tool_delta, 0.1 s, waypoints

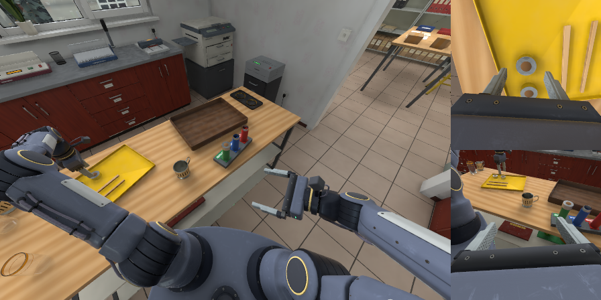R 119 444 208, -82 36 44, 42 -12 90, 110. L -657 619 378, 0 100 0, 69 0 -73, 68. Base. Camera 685, 0 78 63, 100 0 0

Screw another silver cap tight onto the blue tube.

R500500499500500500500 L501500510501499495500 B500500499
